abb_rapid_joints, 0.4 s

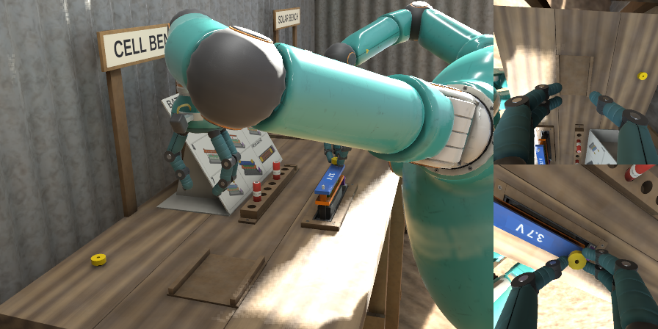R joints 118 68 -90 127 -78 76 -58, 383 -143 949, 0 0 -100, 75 -66 0, 18, tips 0 -18 144, 12 17 146, -12 17 146. L joints 115 102 -80 121 -68 93 61, 382 337 1041, 0 0 -100, 96 27 0, 41, tips 0 29 145, 12 -28 147, -12 -28 147. Torso joints 438. Base. Camera -141 905 1322, 58 -76 -31, -80 -59 -4
T_ROB_R: MoveAbsJ [117.7,68.4,-90.2,126.7,-78.1,76.0,-57.7], vmax, fine, tool0;
T_ROB_R: g_MoveTo 18.0;
T_ROB_R: Set_thumb [0.0,-18.2,144.3];
T_ROB_R: Set_index [11.5,16.8,145.6];
T_ROB_R: Set_middle [-11.5,17.0,146.0];
T_ROB_L: MoveAbsJ [114.7,101.6,-79.6,121.3,-68.4,92.7,61.0], vmax, fine, tool0;
T_ROB_L: g_MoveTo 40.6;
T_ROB_L: Set_thumb [0.0,29.3,145.4];
T_ROB_L: Set_index [11.5,-28.4,146.7];
T_ROB_L: Set_middle [-11.5,-28.4,146.8];
Set_torso [438.0];
Set_base [0.0,0.0,0.0];

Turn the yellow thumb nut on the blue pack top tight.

T_ROB_R: MoveAbsJ [121.6,68.1,-94.8,126.4,-77.0,73.5,-9.4], vmax, fine, tool0;
T_ROB_R: g_MoveTo 3.4;
T_ROB_R: Set_thumb [0.0,0.8,135.7];
T_ROB_R: Set_index [11.5,2.8,140.0];
T_ROB_R: Set_middle [-11.5,1.2,140.0];
T_ROB_L: MoveAbsJ [114.8,101.7,-79.5,121.3,-68.3,92.8,61.0], vmax, fine, tool0;
T_ROB_L: g_MoveTo 40.7;
T_ROB_L: Set_thumb [0.0,28.7,145.3];
T_ROB_L: Set_index [11.5,-28.5,146.7];
T_ROB_L: Set_middle [-11.5,-28.5,146.8];
Set_base [-0.1,-0.1,0.0];
